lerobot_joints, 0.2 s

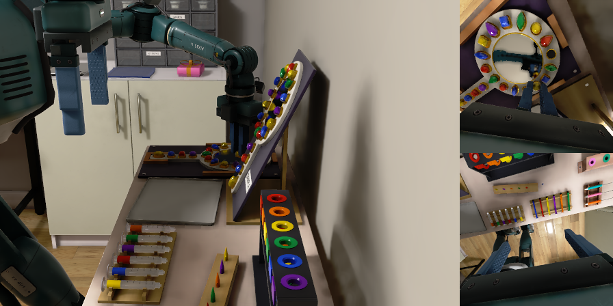R joints 136 72 -100 124 -58 110 -123, 301 -294 1122, 0 0 -100, 0 -100 0, 110. L joints 88 53 -100 92 -91 78 82, 492 290 857, 0 -1 -100, 68 -74 0, 15. Torso joints 363. Base. Camera 458 -885 1290, 1 94 -35, 100 -1 1
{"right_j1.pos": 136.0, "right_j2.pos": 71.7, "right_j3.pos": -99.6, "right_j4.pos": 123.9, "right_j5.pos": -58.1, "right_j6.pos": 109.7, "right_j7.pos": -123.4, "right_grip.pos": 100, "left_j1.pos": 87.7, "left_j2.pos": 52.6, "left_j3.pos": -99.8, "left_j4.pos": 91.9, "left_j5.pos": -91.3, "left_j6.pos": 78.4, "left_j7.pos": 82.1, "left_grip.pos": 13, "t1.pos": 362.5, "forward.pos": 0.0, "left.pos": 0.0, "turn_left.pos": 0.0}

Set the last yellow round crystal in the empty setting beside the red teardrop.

{"right_j1.pos": 135.9, "right_j2.pos": 71.7, "right_j3.pos": -99.6, "right_j4.pos": 123.9, "right_j5.pos": -58.1, "right_j6.pos": 109.7, "right_j7.pos": -123.4, "right_grip.pos": 100, "left_j1.pos": 86.8, "left_j2.pos": 49.1, "left_j3.pos": -98.9, "left_j4.pos": 80.5, "left_j5.pos": -90.3, "left_j6.pos": 78.3, "left_j7.pos": 80.7, "left_grip.pos": 0, "t1.pos": 362.6, "forward.pos": -0.1, "left.pos": 0.0, "turn_left.pos": 0.0}
